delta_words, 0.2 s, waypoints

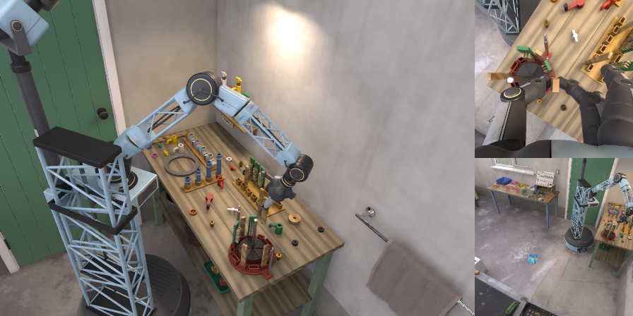R 172 1040 1083, -37 90 22, 46 -3 89, 4, tips 0 -15 175, 30 95 176, 0 12 178, -30 95 176. Base. Camera 1291, 3 59 80, 100 -5 0

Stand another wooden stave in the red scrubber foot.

R down 50 ccw 2 tipright 1 close 4t500518492i500500500m500472485r500500500 B500500500
